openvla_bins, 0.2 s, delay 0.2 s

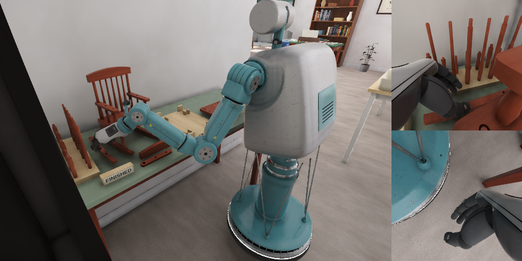R 625 319 1385, 50 87 -3, -55 34 76, 30, tips 15 24 124, 21 69 125, 4 69 125. L -368 53 840, -42 47 78, 73 -34 60, 32, tips 15 -23 124, 21 -70 126, 4 -71 125. Base. Camera 1260, 0 -87 -49

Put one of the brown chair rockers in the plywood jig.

128 128 128 128 128 128 79 128 128 128 128 128 128 128 128 128 127 142 137 128 128 128 86 128 128 128 128 128 128 128 128 128 128 128 128
